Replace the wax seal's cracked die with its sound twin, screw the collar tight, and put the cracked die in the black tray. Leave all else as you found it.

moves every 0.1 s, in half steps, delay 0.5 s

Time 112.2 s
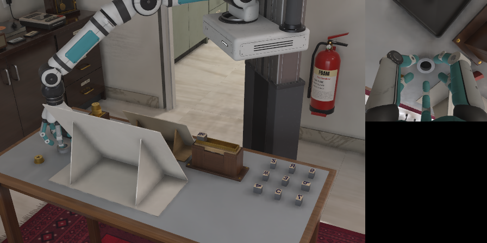C529 R385708602500600500572500431056t500463645i535489645m521529645r479529645l465489645e467593633

Rt500506497i494502497m496495497r504494497l506502497
Rt500513494i485505493m491488493r509487493l515505493
R501500502t500518491i478508488m486482488r513481488l522507488
Rt500518492m486481489r513481489l522507489
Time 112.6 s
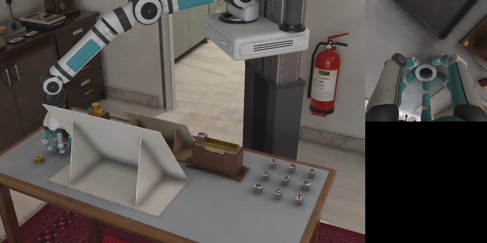C529 R385715602500600500572500431047t500469647i530490647m519526647r481526647l469490647e467600633

Ri479507489r513481489l522507489
Ri479506489
Rm487482489
hold
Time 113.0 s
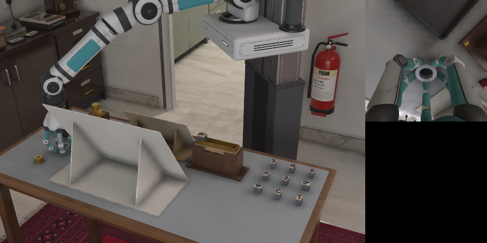C529 R385715602500600500572500431043t500471646i527491646m518524646r483524646l472491646e467600633

R500498502
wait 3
R501478502500498500500
R505454503500492500500
R512426509498482500500
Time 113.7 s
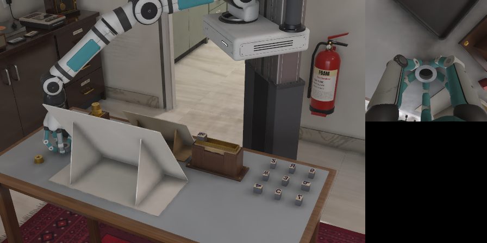C529 R385715602500600500572500431041t500472646i526492646m517523646r483524646l472491646e467600633

R522414518500474500500
R529410524500468500500
R536418528500466498500
R539428532500466498500
